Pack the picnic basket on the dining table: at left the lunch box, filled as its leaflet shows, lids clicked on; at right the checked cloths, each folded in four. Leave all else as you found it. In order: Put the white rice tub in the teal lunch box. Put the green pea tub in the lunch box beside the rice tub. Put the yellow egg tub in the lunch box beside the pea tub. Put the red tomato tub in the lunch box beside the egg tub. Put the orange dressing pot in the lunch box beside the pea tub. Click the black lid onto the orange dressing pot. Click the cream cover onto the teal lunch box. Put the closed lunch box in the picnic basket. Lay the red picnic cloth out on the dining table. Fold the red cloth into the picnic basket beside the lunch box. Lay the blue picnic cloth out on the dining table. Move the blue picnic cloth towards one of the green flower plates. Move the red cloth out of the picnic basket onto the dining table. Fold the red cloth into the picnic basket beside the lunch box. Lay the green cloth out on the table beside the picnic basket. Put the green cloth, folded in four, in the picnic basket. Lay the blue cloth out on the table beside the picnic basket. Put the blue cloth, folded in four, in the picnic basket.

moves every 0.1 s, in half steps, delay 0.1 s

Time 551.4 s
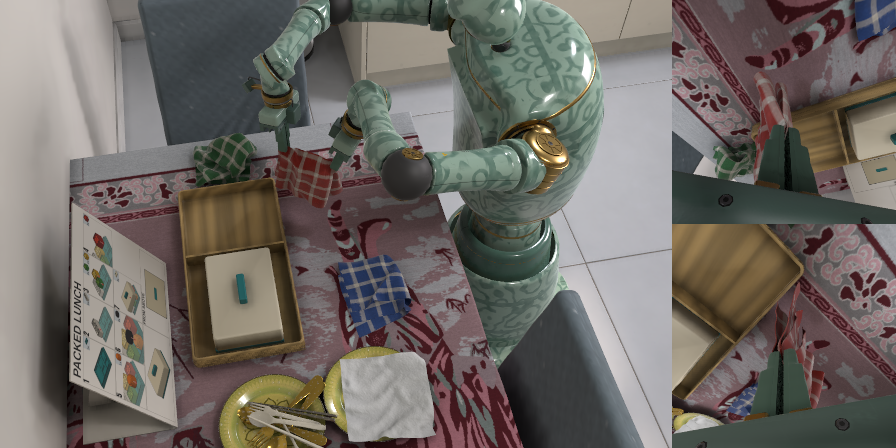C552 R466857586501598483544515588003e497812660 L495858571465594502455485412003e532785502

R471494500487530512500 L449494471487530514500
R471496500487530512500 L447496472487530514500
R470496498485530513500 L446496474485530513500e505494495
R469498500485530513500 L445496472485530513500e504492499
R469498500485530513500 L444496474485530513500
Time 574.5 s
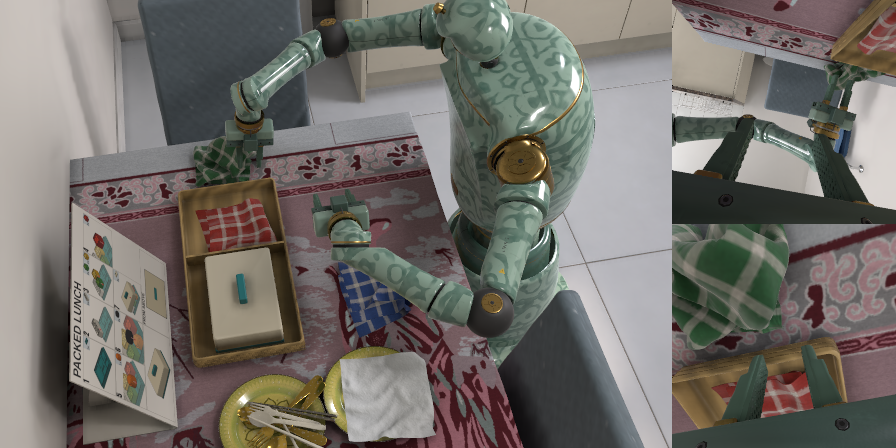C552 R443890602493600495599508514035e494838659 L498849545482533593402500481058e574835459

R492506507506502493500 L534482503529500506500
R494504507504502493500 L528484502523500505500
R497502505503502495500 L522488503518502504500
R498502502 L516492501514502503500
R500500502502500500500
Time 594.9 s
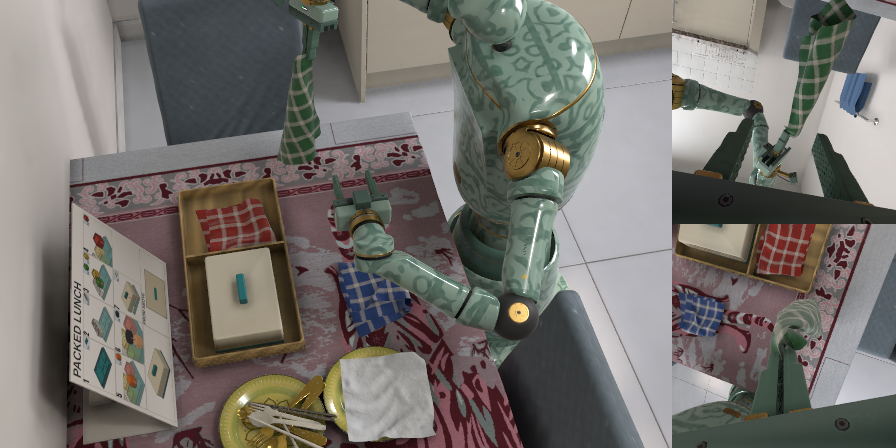C552 R484808609487596473430510571003e504796682 L506834546481508598402500480058e583842464

R518478492500466508500e503482497
R518478492502466511500e503484497
R518482494502466511500e501486494
R518482494504466511500e502484492
R516486491504466509500e502484492
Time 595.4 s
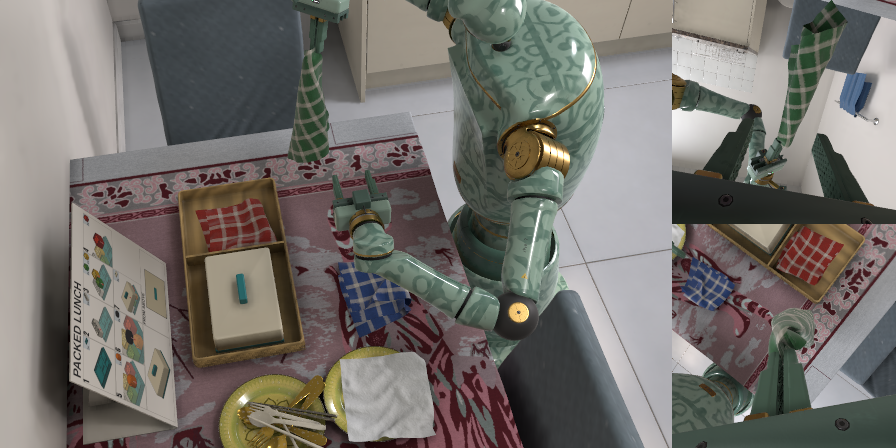C552 R488803607488595471411502545003e504792681 L506835546481508598402500480058e583842464

R516486491504464511500e501488494
R516488491504466511500e501492496
R514486491504466511500e501486494
R516486491504466509500e502488492
R516488493502468509500e503488495
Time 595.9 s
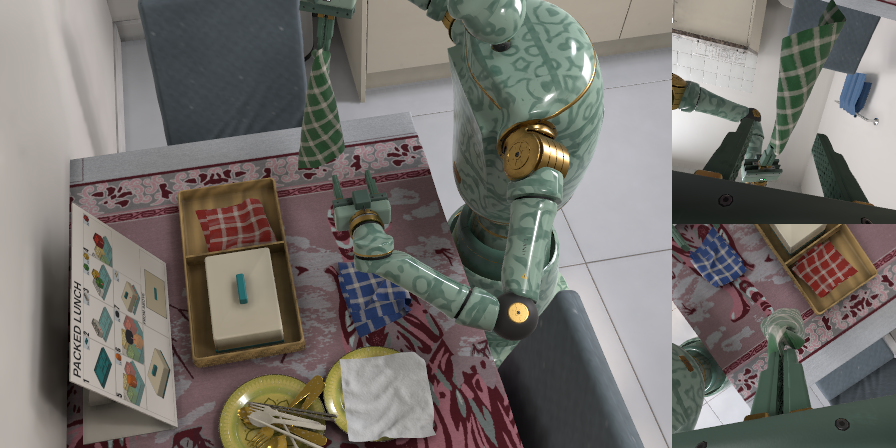C552 R492800604488595472401492514003e504788678 L506834546481508598402500480058e583842464

R512490492502472509500e503486495
R509492494503478507500e501494496
R509492496501482506500e499496494
R507494497501486504500
R504496499502490502500
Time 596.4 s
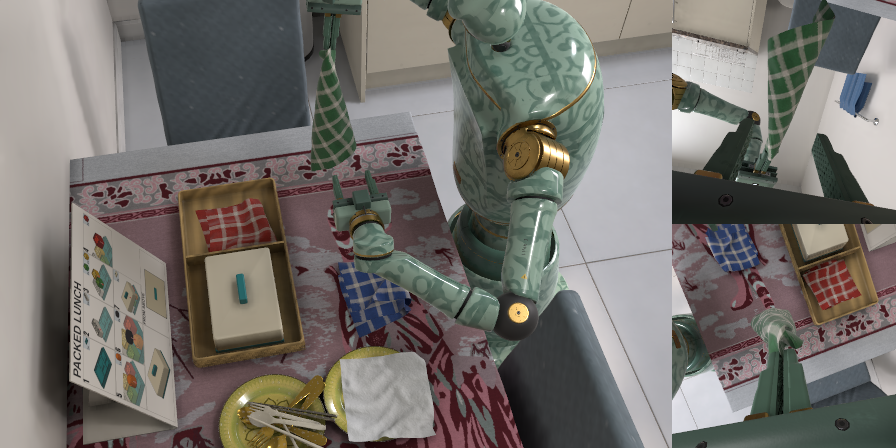C552 R495797602488595471401485492003e505786677 L506834545481508598402500480058e583842464

hold
hold
hold
hold
hold
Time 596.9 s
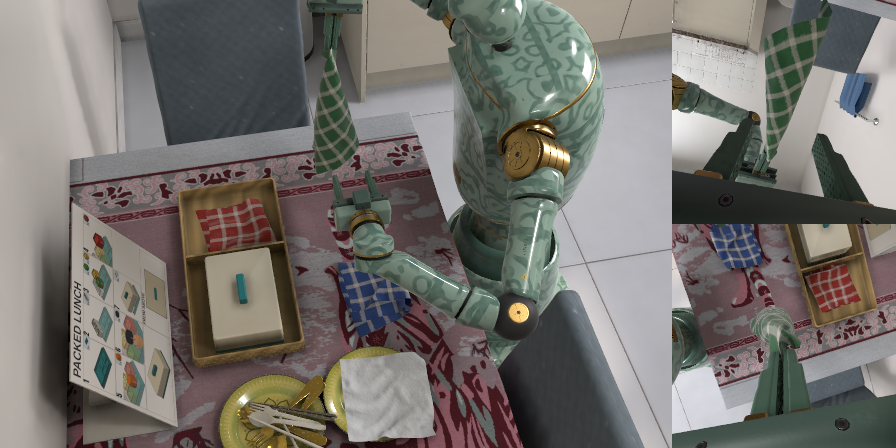C552 R495797602489595471402485489003e505786677 L506834546481508598402500480058e583842464

hold
hold
hold
hold
hold
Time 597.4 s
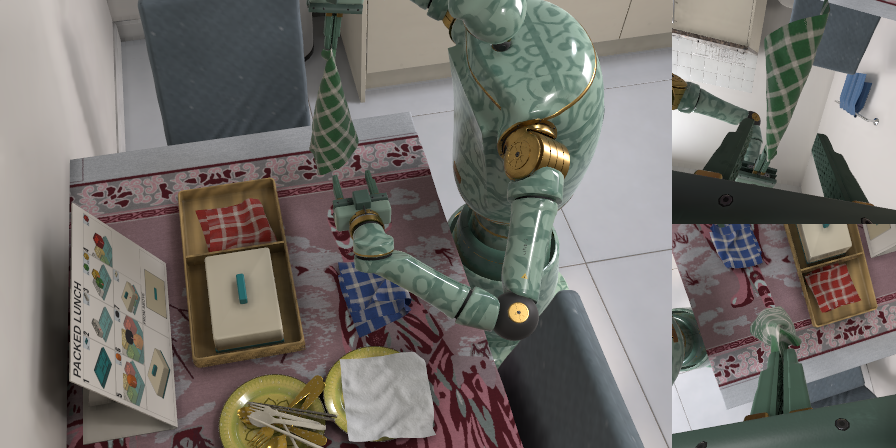C552 R495797602489595471402485489003e505786677 L506834546481508598402500480058e583842464

hold
hold
hold
hold
hold
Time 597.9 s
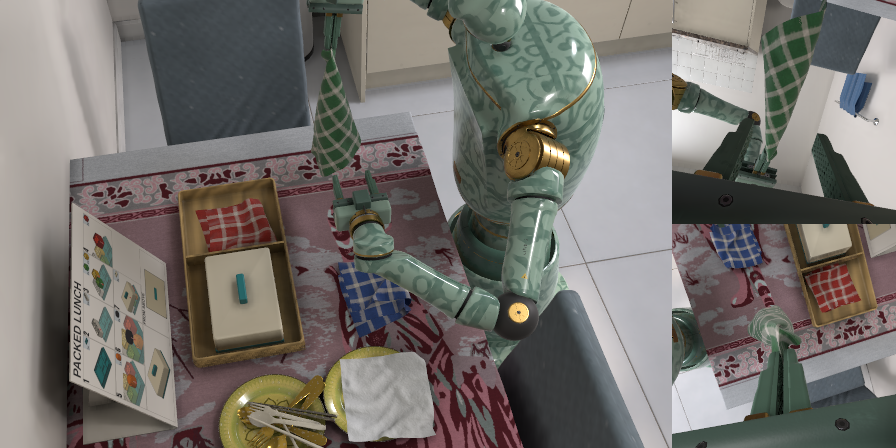C552 R495797602489595471402485489003e505786677 L506834546481508598402500480058e583842464

hold
hold
hold
hold
hold
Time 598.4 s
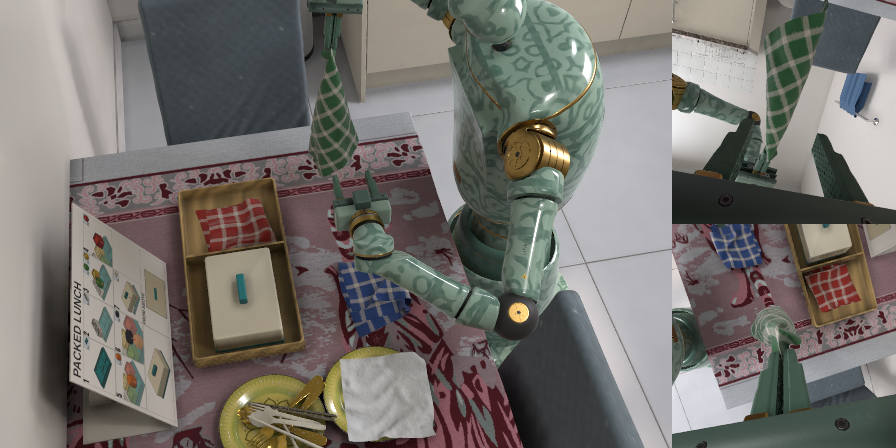C552 R495797602489595471402485489003e505786677 L506834546481508598402500480058e583842464

hold
hold
hold
hold
hold
hold
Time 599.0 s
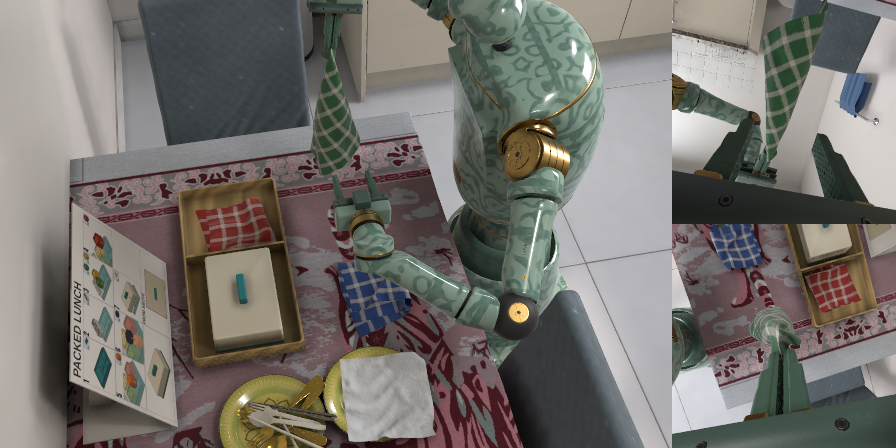C552 R495797602489595471402485489003e505786677 L506834546481508598402500480058e583842464

hold
hold
hold
hold
hold
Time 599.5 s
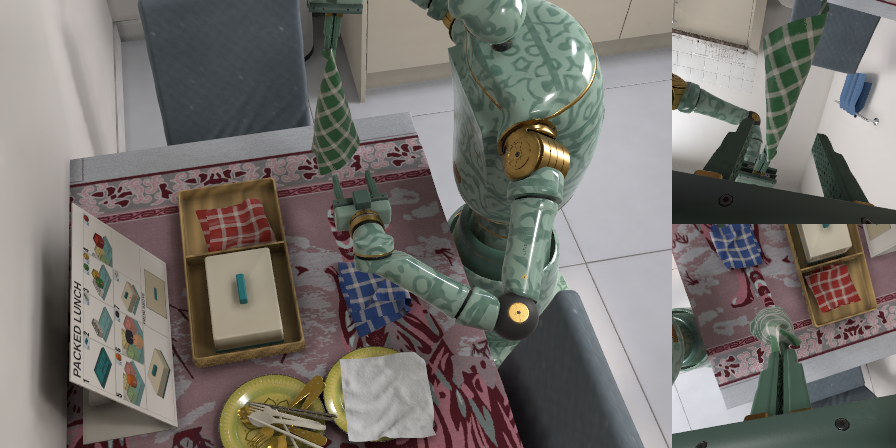C552 R495797602489595471402485489003e505786677 L506834546481508598402500480058e583842464

hold
hold
R502498498500504500500
R502498498498510498500
R502498498497516495500
R500498498497522493500
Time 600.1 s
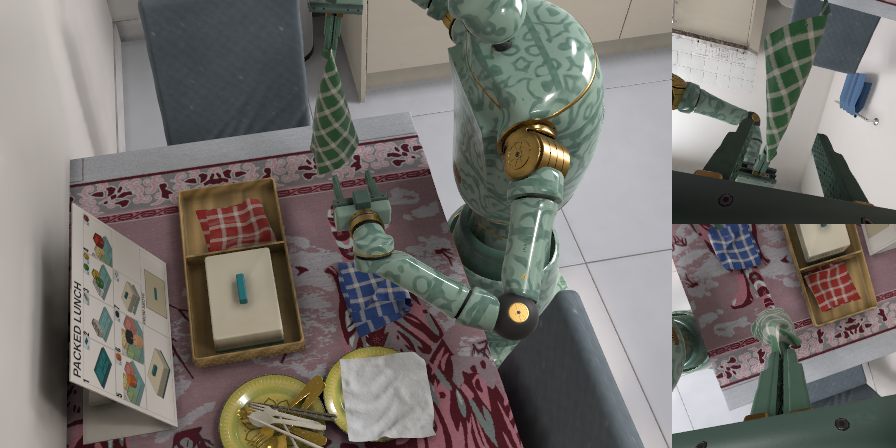C552 R495797602488595471401486494003e505786677 L506834545481508598402500480058e583842464

R501498496498530491500
R499498494496534489500
R499498494494536489500
R499498496494536489500
R501498496496536489500
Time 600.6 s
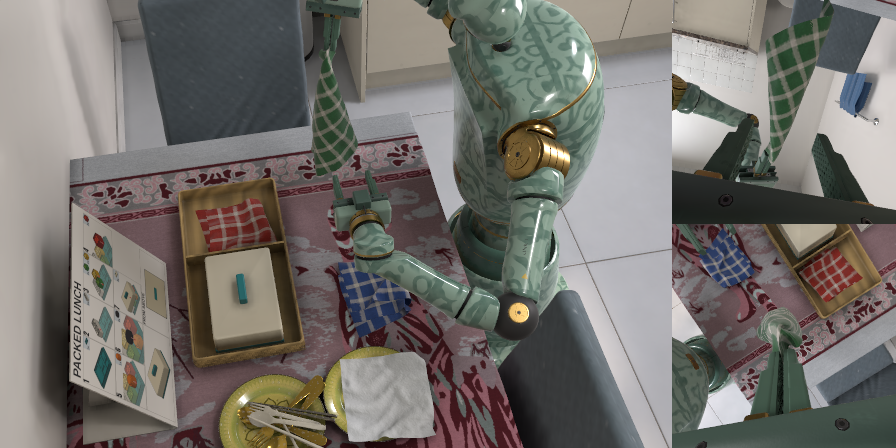C552 R494797600488595471403495524003e506782678 L506834546481508598402500480058e583842464

R501498494496536489500
R501496494496536489500
R501496496494536489500
R501498496494536489500
R499498496496536489500
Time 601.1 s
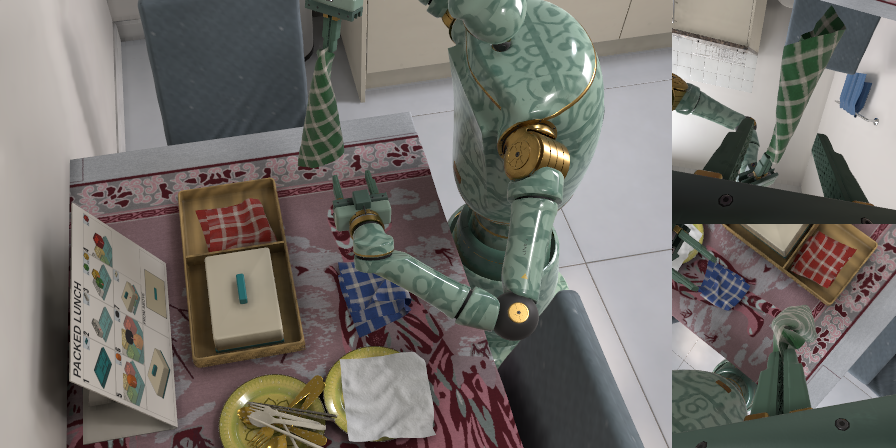C552 R494796599489595471416507555003e508779678 L506834546481508598402500480058e583842464

R499498494496536489500
R501498494496536489500
R501498494496536489500
R501496496496536489500
R501498496496536489500
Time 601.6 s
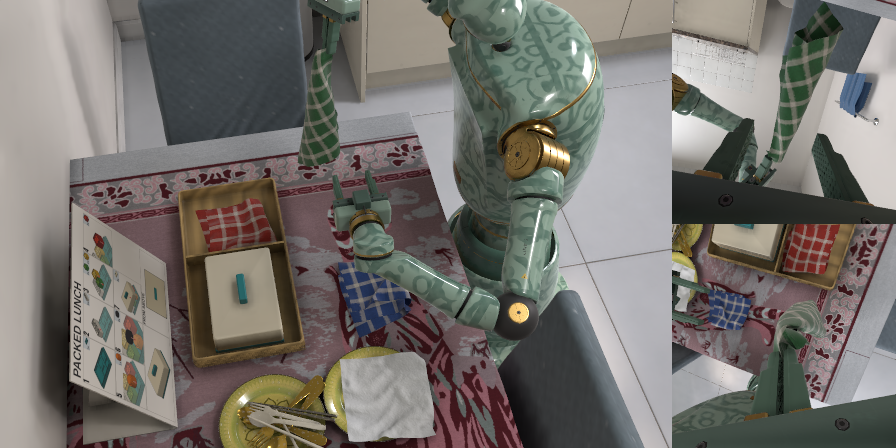C552 R494796597489595471441516579003e510775678 L506834546481508598402500480058e583842464

R501498494494536491500
R499498494494536489500
R499496496496536489500
R501498496496536489500
R503498495496536489500
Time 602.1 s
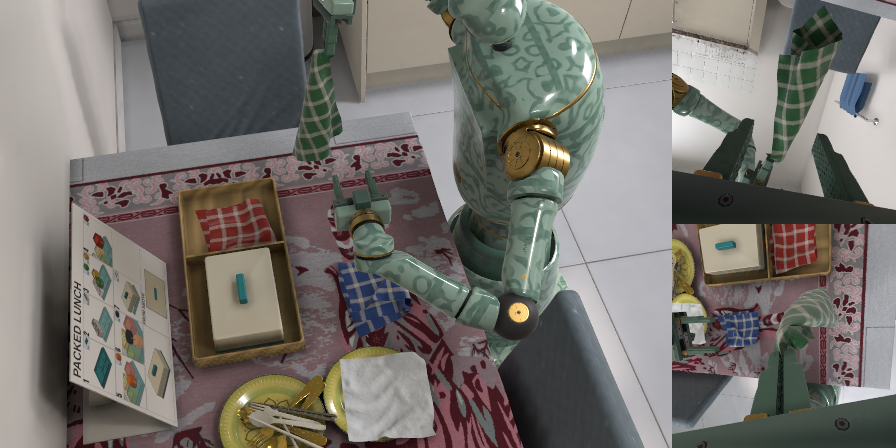C552 R494796596488595471472525593003e512772678 L506834546481508598402500480058e583842464

R503498495496536489500
R503498495496536489500
R503498495496536489500
R505498495494536489500
R505498497494536489500
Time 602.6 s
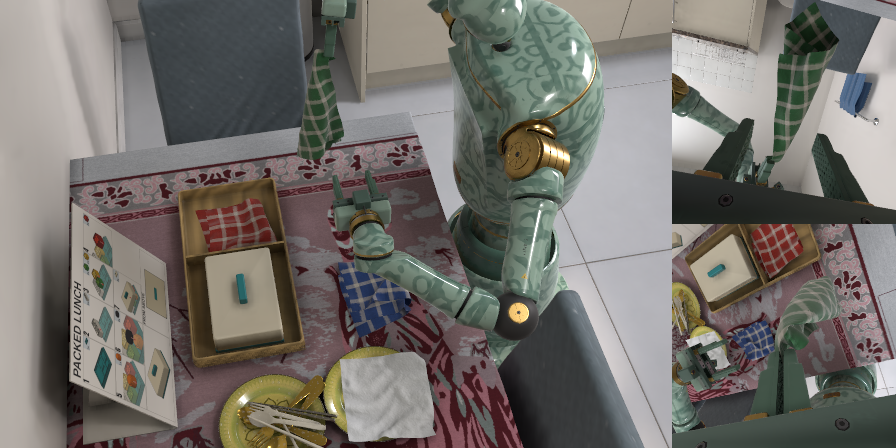C552 R494796595488595472507529595003e515768677 L506834546481508598402500480058e583842464

R505498497496536489500
R505498497496534489500e515480499
R503498495496536489500
R503500495496536489500
R505500497496536489500
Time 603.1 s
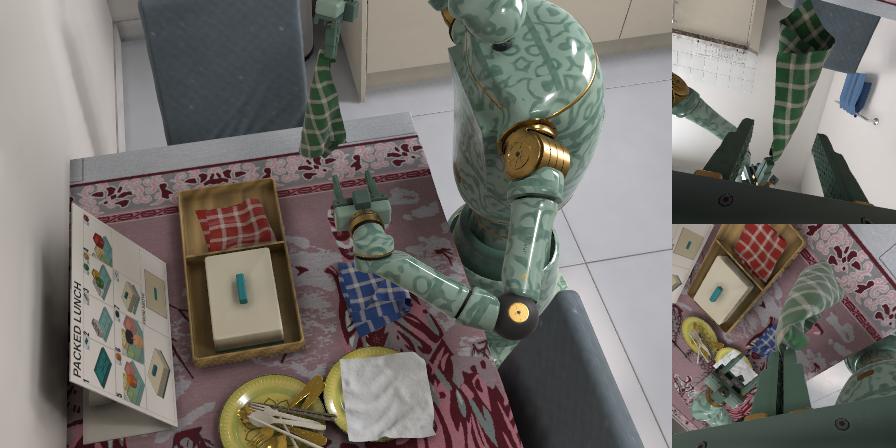C552 R495796593488595471541531586003e518764677 L506834546481508598402500480058e583842464

R505498497494536489500
R505498497496536489500
R505498495496536489500e503496497
R505498495496536489500
R503500495496536489500
